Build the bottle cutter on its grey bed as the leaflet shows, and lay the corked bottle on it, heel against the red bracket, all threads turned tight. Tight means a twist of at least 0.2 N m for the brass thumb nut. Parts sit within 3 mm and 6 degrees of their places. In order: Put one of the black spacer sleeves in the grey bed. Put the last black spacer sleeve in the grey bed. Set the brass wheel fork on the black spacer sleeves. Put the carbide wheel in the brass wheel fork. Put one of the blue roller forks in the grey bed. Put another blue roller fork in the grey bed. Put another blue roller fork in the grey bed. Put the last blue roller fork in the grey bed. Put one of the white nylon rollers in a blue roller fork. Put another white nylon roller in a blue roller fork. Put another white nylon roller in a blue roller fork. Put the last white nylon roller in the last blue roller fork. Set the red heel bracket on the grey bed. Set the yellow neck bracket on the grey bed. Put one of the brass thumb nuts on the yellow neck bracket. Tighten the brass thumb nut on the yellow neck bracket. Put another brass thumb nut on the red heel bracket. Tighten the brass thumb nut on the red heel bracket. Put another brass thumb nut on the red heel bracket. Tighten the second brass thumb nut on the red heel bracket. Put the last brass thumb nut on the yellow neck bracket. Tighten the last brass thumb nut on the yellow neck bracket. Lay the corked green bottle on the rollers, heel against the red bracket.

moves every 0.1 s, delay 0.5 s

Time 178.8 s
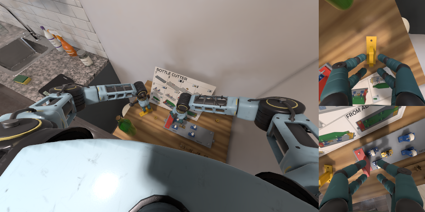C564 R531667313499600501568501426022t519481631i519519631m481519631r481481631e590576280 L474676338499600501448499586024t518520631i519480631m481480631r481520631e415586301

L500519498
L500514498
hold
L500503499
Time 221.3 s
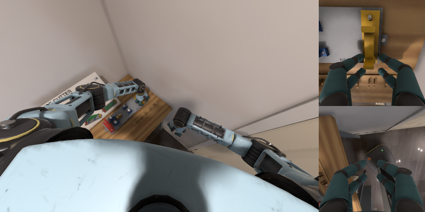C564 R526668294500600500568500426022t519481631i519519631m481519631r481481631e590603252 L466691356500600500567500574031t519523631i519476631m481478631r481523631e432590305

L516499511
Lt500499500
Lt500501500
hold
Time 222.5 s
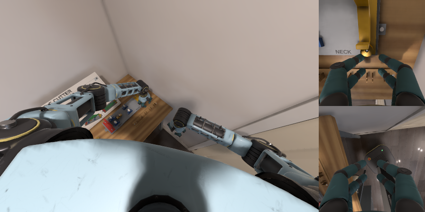C563 R526668294500600500568500426022t519481631i519519631m481519631r481481631e590603252 L473691354500600500567500574030t518522631i519477631m481478631r481523631e434590305

L488500481
L497499479i500501500
L508498482
L515499485t500496499
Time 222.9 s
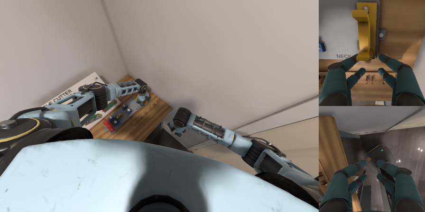C563 R526668294500600500568501427022t519481631i519519631m481519631r481481631e590603253 L469691357500600500567500575036t518522631i519471632m481478631r481523631e435590306

L519500496t500492499i500499500
L519499508t500492499
L512499517t500495499
L502499518t500500499
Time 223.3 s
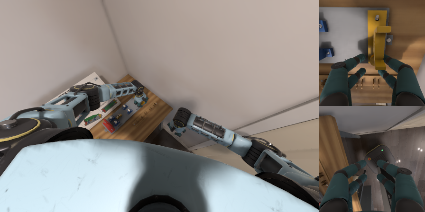C564 R526668293500600500568500426022t519481631i519519631m481519631r481481631e590603252 L465691353500600501567499574032t519527632i519478631m481478631r481523631e428589304

L492499515t500502500
L486499510
L481499500i500507499
L481499489i500509498
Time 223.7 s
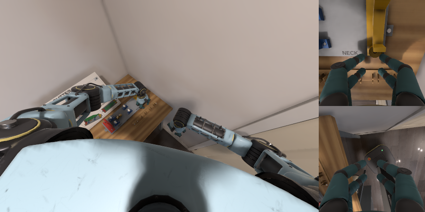C563 R526668294500600500568500426022t519481631i519519631m481519631r481481631e590603252 L470692352500600500567500574029t519522631i519477631m481478631r481523631e431590305

L488499481
L497499480i500501499
L507499482i500499500
L515500485t500496499
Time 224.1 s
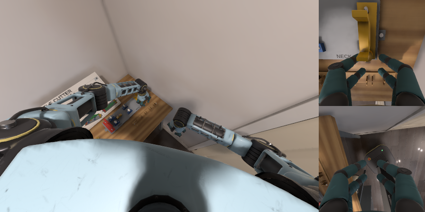C563 R526668294500600500568501426022t519481631i519519631m481519631r481481631e590603253 L469691357500600500567500575036t519523631i519471632m481478631r481523631e435590306

L520500495t499492499
L519499508t499491499
L512499516
L502499519t500499500
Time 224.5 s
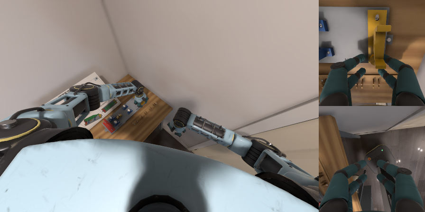C564 R526668293500600500568500426022t519481631i519519631m481519631r481481631e590603252 L465691353500600501567499574032t519527632i519479630m481478631r481523631e428589304

L492499515t500502500
L487498511501499500500i500502500
L488499502501494500500i500507499
L494499494501486500500i500509499
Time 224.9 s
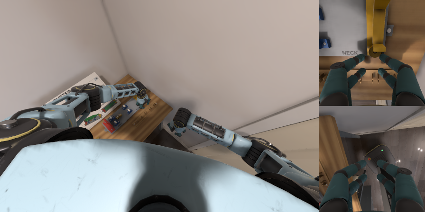C563 R526668293500600500568500426022t519481631i519519631m481519631r481481631e590603252 L470692352500600500567500574029t518522631i519478631m481478631r481523631e430590305

L500500493500470500500i500508499
L503499497500456500500
L503499503500447500500i500504499
L502499506500448500500i500499500
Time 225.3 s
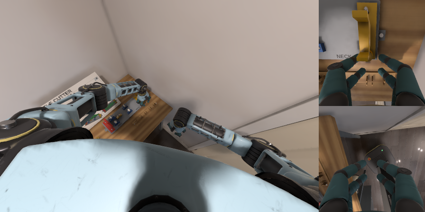C563 R526668294500600500568501426022t519481631i519519631m481519631r481481631e590603253 L469691357500600500566500575036t518522631i519471632m481478631r481523631e435590306

L501499504500462500500i500498500
Li500497500
hold
L500499499
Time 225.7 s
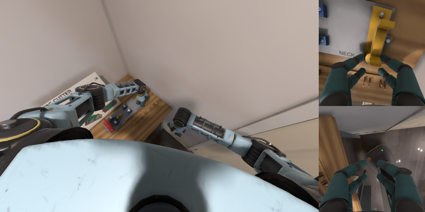C564 R526668294500600500568500426022t519481631i519519631m481519631r481481631e590603252 L469692355500600500544500590028t518523631i519479631m481478631r481523631e433590305

hold
hold
hold
hold
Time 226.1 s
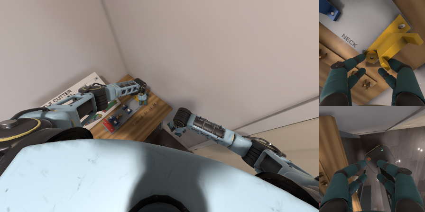C563 R526668294500600500568500426022t519481631i519519631m481519631r481481631e590603252 L469691357500600500498500600029t518523631i519478631m481478631r481523631e436591305

Lt500495500i500504500m500504500r500495500
hold
Lt500495500i500504500r500495500
Lt501500500i500504500m500504500r500495500
Lt500501500i500499500m500504501r500495500
Li500499500r500495500
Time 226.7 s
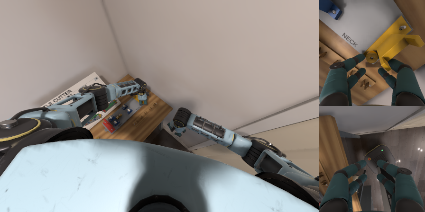C563 R526668294500600500568500426022t519481631i519519631m481519631r481481631e590603252 L469691357500600500497500600030t518523631i519477631m481478631r481523631e436591305

Lm500504500r500495500
Lm500505500r500495500
Lm500506500r500495500
Lm500505500r500495500
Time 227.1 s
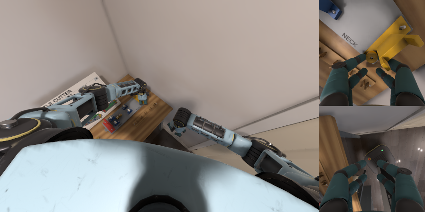C563 R526668294500600500568500426022t519481631i519519631m481519631r481481631e590603252 L469691357500600500497500600023t519520631i519480631m481483631r481516631e436591305

Lm500505500r500495500
Lm500505500r500496500
Lt500495499i500506499m500506498r500494498
Lt500486495i500520493m500519490r500482490
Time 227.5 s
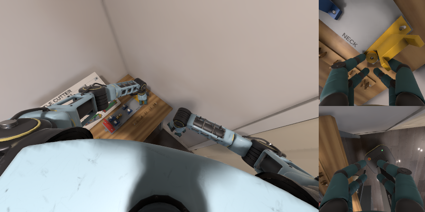C563 R526668294500600500568500426022t519481631i519519631m481519631r481481631e590603252 L469691357500600500497500600025t518520631i519479631m481487631r481511631e436591305

Lt500478490i500532484m500529480r500471480
Lt500476488i500534480m500532476r500468476
L500499498500502500500i500534481
L500499496500514500500
L499498493500529500500m500531478
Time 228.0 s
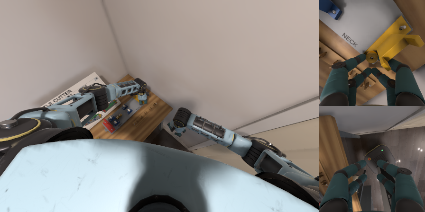C563 R526668294500600500568500426022t519481631i519519631m481519631r481481631e590603252 L469691357500600500497500600022t518519631i519481631m481493631r481506631e436591305

L498498492501540500500
L497498491500545500500
L496499491500547500500
L496499492500545500500
L497499494500533500500
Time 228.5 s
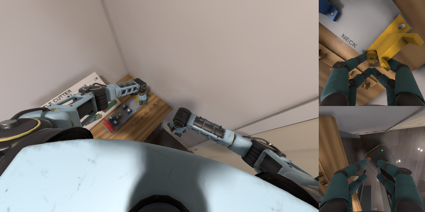C564 R526668293500600500568500426022t519481631i519519631m481519631r481481631e590603252 L469692357500600500504500600019t518517630i519482631m481495630r481504630e436591305

L498498496500519500500
L498498497
hold
hold
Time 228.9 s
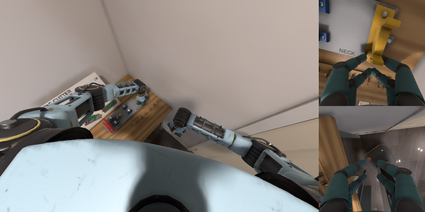C564 R526668293500600500568500426022t519481631i519519631m481519631r481481631e590603252 L468692355500600500551500586019t519517630i519482631m481495630r481504630e432590304

hold
L497499496501516501500
L496499495501529501500
L496499495500528500500
